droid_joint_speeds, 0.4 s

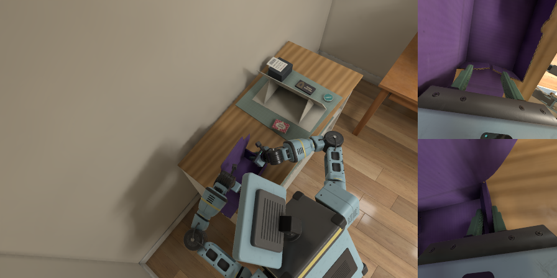R joints 102 58 -72 126 49 -73 59, 550 -225 45, 63 14 -76, 19 -98 -2, 21. L joints 122 15 -81 94 89 -90 -1, 501 -13 77, 5 -15 -99, -98 -18 -2, 63. Torso joints 320. Base. Camera 122 207 1562, 41 -20 -89, -68 -72 -16

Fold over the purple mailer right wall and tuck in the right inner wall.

[0.01, 0.00, 0.00, -0.01, 0.02, -0.01, -0.02, 0.89, 0.00, 0.00, 0.00, 0.00, 0.00, 0.00, 0.00, 0.41, 0.000, 0.000, 0.000, 0.000]
